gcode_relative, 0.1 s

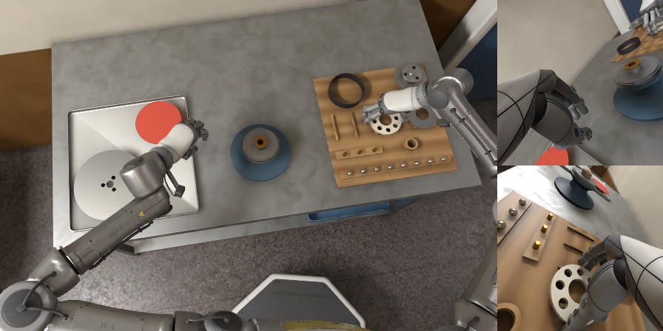R 711 -178 25, 0 1 -100, 4 100 1, 96, tips 9 -10 133, 25 105 135, 7 101 136, -11 43 71. L 571 359 114, 30 -16 -94, -84 43 -34, 22, tips 15 -32 134, 25 -70 136, 6 -69 136, -11 -70 131. Base. Camera 198 177 1138, 29 4 -95, 7 -100 -2

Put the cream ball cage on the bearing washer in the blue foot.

T1 G91 G1 X0.0 Y0.0 Z0.0 A0.0 B0.0 C0.0 S94.7
T1 M100 (middle) 0.0 -1.5 0.3
